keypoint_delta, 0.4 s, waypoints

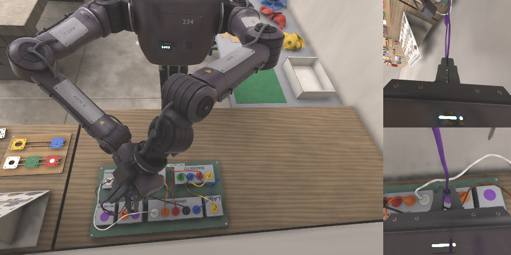R -137 749 86, 6 69 -72, -100 0 -8, 12. L -131 473 85, -58 71 -40, 57 0 -82, 2. Base. Camera 1722, 8 87 49, 100 -9 0

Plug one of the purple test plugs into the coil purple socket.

R499502502489500499512500501 L499502502498500503503500496 B500500500
